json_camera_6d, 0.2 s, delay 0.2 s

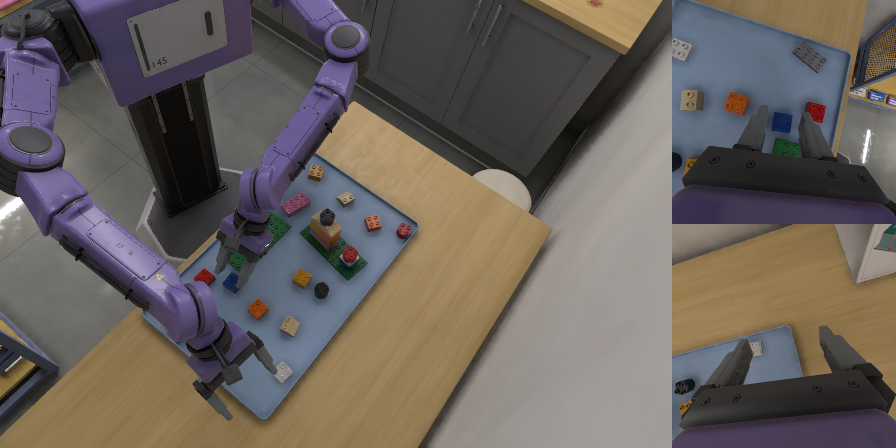R -154 285 866, 32 75 58, -67 61 -41, 94. L -213 102 1022, -37 79 48, -85 -50 18, 44. Base. Camera 1030, 10 -48 -87
{"right": {"position": [-0.154, 0.285, 0.866], "rotation": [0.665, 0.259, -0.700, -0.674, 0.612, -0.414], "gripper": 0.094}, "left": {"position": [-0.213, 0.102, 1.022], "rotation": [-0.385, 0.344, -0.857, -0.846, -0.503, 0.178], "gripper": 0.044}, "base": [0.000, 0.000, 0.000]}

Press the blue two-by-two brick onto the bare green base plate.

{"right": {"position": [-0.154, 0.285, 0.866], "rotation": [0.666, 0.259, -0.700, -0.674, 0.612, -0.415], "gripper": 0.094}, "left": {"position": [-0.218, 0.119, 1.056], "rotation": [-0.384, 0.338, -0.859, -0.846, -0.501, 0.181], "gripper": 0.044}, "base": [0.000, 0.000, 0.000]}
